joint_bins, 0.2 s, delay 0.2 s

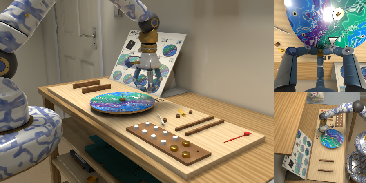R joints -3 35 -7 93 5 54 -65, 558 -17 71, -1 0 -100, 50 87 -1, 14, tips 0 -15 132, 13 8 132, -13 7 132. Torso joints 491. Base. Camera -52 -783 355, 57 78 -28, 81 -59 -1

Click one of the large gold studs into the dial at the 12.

123 129 124 126 131 129 128 0 128 128 128 128 128 128 128 128 128 128 128 128 128
